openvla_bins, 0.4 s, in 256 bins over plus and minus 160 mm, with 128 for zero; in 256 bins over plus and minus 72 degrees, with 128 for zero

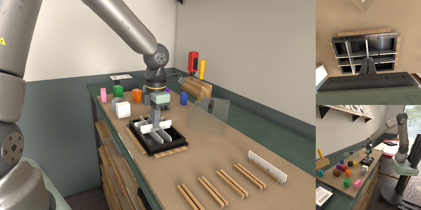R -8 62 705, -1 92 39, 44 35 -83, 2. Base. Camera 401, 1 -92 -39

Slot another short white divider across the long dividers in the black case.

128 131 129 128 128 128 0 128 128 128
